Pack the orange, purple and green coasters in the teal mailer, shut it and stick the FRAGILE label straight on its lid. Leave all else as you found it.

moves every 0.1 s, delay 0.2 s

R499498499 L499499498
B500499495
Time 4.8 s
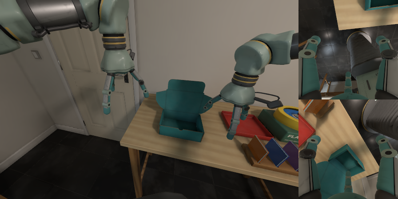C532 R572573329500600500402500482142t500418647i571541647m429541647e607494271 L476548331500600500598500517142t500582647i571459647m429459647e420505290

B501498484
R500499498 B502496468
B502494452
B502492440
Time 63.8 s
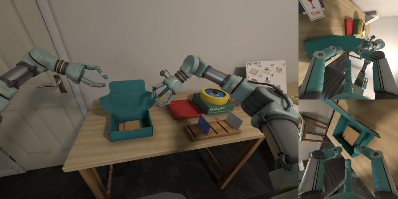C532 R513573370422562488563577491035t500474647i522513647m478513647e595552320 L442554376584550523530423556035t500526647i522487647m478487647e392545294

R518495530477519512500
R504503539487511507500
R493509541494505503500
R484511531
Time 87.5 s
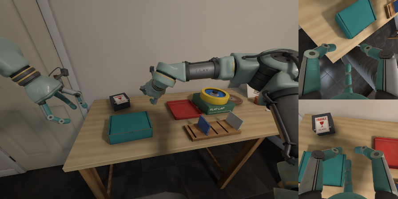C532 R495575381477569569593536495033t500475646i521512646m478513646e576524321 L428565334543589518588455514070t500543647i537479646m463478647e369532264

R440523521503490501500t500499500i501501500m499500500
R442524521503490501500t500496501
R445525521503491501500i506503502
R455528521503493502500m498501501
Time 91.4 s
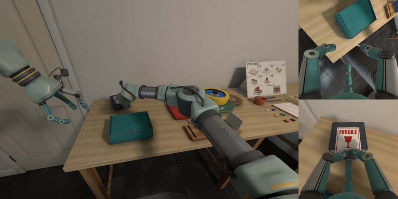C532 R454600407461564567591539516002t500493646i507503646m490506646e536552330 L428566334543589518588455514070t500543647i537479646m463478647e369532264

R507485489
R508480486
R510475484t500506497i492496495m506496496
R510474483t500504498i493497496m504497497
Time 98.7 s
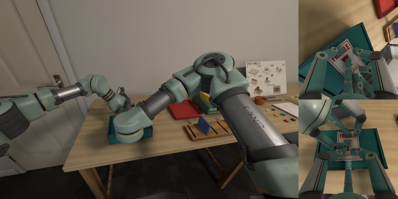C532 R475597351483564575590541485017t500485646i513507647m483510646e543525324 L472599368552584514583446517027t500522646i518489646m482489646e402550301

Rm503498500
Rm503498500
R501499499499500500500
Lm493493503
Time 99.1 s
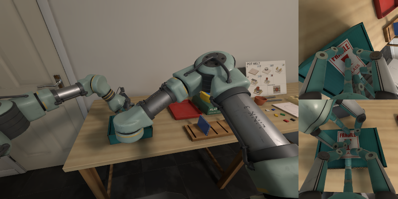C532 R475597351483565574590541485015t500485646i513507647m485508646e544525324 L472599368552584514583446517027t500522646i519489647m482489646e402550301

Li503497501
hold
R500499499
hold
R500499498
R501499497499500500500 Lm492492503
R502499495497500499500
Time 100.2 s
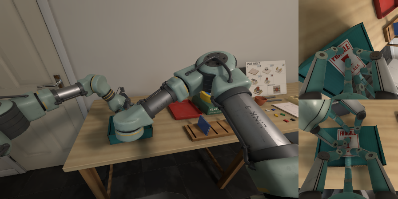C532 R475597348484569571591539483014t500485646i513507647m486508646e545525324 L472599368552584514583446517028t500522646i519489647m481489646e402550301

R504497484490500498500
R504495484490500498500 L500501498
R506490490489500498500 L500494496i502498501m492493503
R509484497488500497500 L501486493
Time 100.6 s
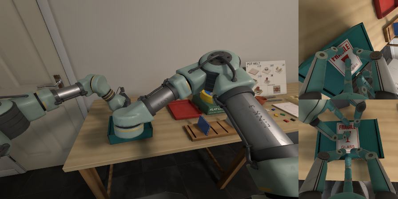C532 R476597343486576564591535479014t500485646i513507647m486508646e547524324 L472599368552584514583446517028t500522646i519489647m481489646e402550301

R516475504486500496500 L504484481i500499500m493494503
R524469508485500496500 L507488471500501500500i499501499m501502499
R536467512489499497500 L508498468i498502499m506505498
R545469516494499499500 L506506474m506506497
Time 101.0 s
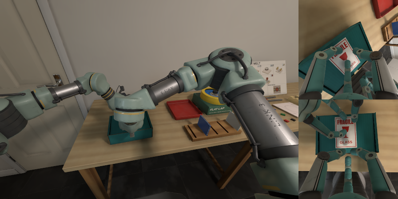C532 R482590343490586549593526473014t500485646i513507647m486508646e555521322 L474595363552585514583447517035t500522646i520487647m474483649e399547299

R551472519498498499500 L505512484
R553474520 L503514492m502502499
R552476519501499499500 L501510497
R547478517502499499500
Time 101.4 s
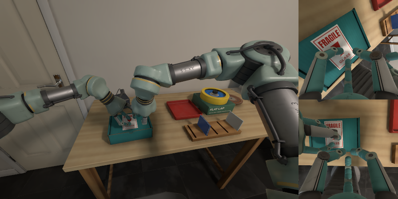C532 R496581348490589544593524474014t500485646i513507647m486508646e574518318 L475598356552585514583447517029t500522646i519489647m480489647e396549297

R538481513
R527486509 L500499499
R515492505 L500490499
R506496502 L500480499i500498501
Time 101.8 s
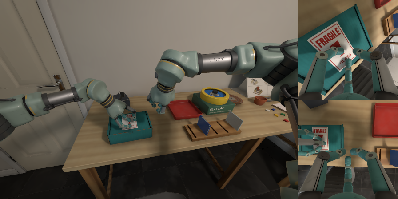C532 R513573355490588546594524475014t500485646i513507647m486508646e587517313 L475600356552585513583447517027t500522646i519490646m481490646e395550297

R501498500501500500500 L500472499i500499500
L500473499
L500481498
hold
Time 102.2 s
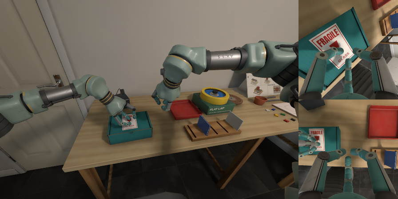C532 R514572356490588546594524475014t500485646i513507647m486508646e589517312 L475594356552585513583447517028t500522646i519489647m481489646e396546297

R500499499 L500497499
hold
hold
hold
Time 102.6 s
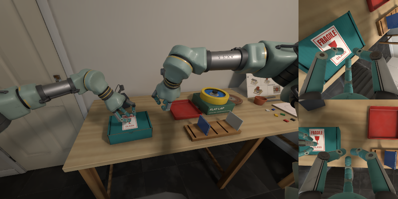C532 R514572356490588546594524475014t500485646i513507647m486508646e589517312 L475590356552585513583447517028t500522646i519489646m481489646e396544297

hold
R499499498
L499499499
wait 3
Rt500495500i504503500m496502500 L490494495t500505500i504498500m496498500
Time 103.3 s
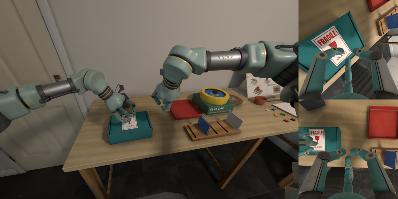C532 R514572355490588546594524475014t500485646i513507647m486508646e589517312 L475591356552585513583447517028t500522646i519489646m481489646e396544297

Rt500487500i512507500m489507500 L479488492t500513500i511494500m489493500
Rt500480500i518510500m483510500 L464481487t500520500i518490500m483490500
Rt500478500i520512500m480512500 L454476484
L447473481m491495500
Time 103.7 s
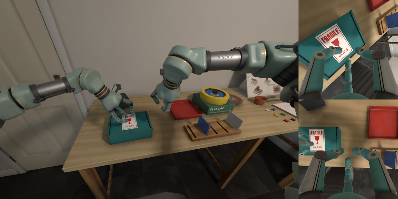C532 R514572355490588546594524475038t500472646i523513647m477513646e588517312 L468587354552585513583447517051t500535647i528483647m471484646e391543293

L444471481
L445473481
L449474483
Ri501500500 L459479486
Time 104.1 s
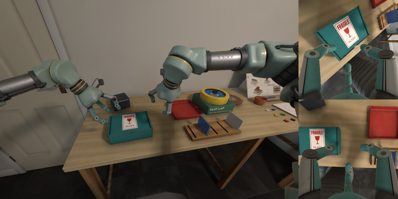C532 R514572356490588546594524475069t500458646i536522647m463521646e589517312 L449578348552584514583446517070t500543647i537478646m463479646e380539282

L470484489
L484490493
hold
hold
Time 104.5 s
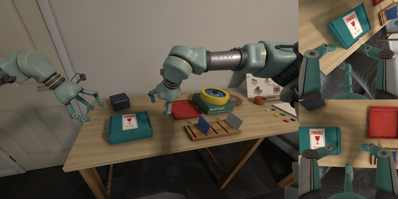C532 R514572356490588546594524475070t500457646i537522647m463522646e589517312 L437572344552584514583446517070t500543647i537478646m463479646e375537275

L501499499
hold
hold
hold
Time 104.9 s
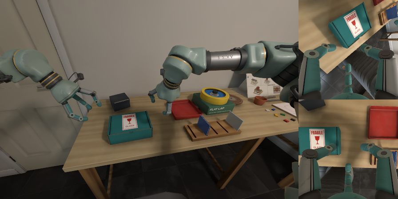C532 R514572356490588546594524475070t500457646i537522647m463522646e589517312 L437572344552585513583447517070t500543647i537478646m463479646e374537275

hold
hold
hold
hold
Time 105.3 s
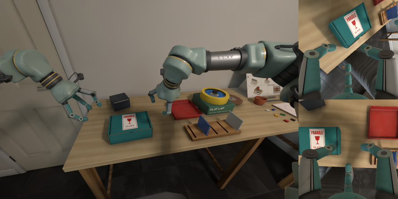C532 R514572356490588546594524475070t500457646i537522647m463522646e589517312 L437572344552585513583447517070t500543647i537478646m463479646e374537275

done
